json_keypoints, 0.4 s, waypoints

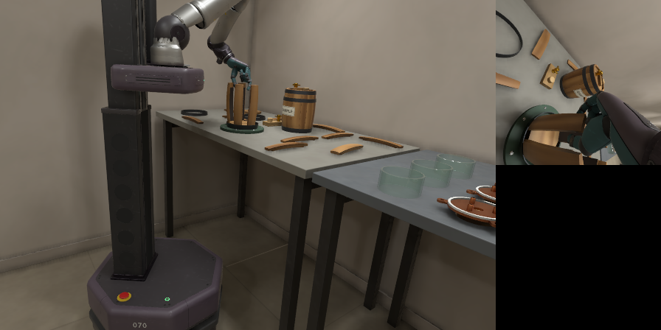R 295 360 982, 12 -42 -90, 98 22 3, 24, tips 14 20 124, 15 74 125, 7 43 70, -10 41 61, -22 40 55. Base. Camera 330 -1136 1073, 1 96 -29, 100 1 6
{"arm": {"points": [280.8, 409.9, 1089.9, 274.2, 355.3, 981.0, 316.6, 364.7, 982.4], "thumb": [14.3, 20.1, 124.4], "index": [15.0, 73.9, 125.3], "middle": [6.6, 43.4, 70.4], "ring": [-9.9, 40.7, 61.2], "little": [-22.0, 40.2, 55.0]}, "base": [0.0, 0.0, 0.000]}

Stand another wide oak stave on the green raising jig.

{"arm": {"points": [300.0, 386.0, 1152.7, 282.4, 333.3, 1042.1, 341.8, 343.7, 1044.2], "thumb": [14.9, 8.7, 124.4], "index": [14.8, 84.8, 125.3], "middle": [6.6, 43.5, 74.1], "ring": [-9.9, 40.2, 65.7], "little": [-22.0, 40.2, 57.7]}}
